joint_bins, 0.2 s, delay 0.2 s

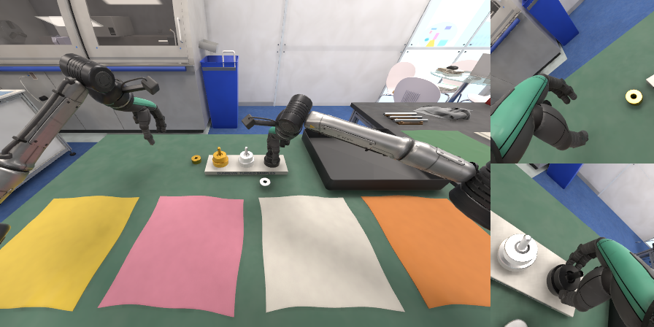R joints 94 36 -80 94 -129 76 -120, 631 -96 49, 0 -1 -100, 100 0 0, 37, tips 15 20 124, 24 72 125, 6 70 126, -10 42 56, -22 42 51. L joints 71 44 -33 92 48 -88 24, 642 282 124, 0 0 -100, -100 1 0, 56, tips 16 -11 125, 23 -82 125, 6 -83 126, -10 -40 66, -21 -39 59. Torso joints 166. Base. Head 0 28. Camera 191 0 395, 75 0 -66, 0 -100 0

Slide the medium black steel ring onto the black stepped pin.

128 128 128 128 128 128 128 133 128 124 128 128 133 128 128 135 128 128 128 129 128 127 129 128 128 128 128 128 128 128 150 128 128 128 128 128 128 128 128 128 128 128 128 128 128 128 128 128 128 128 128 128
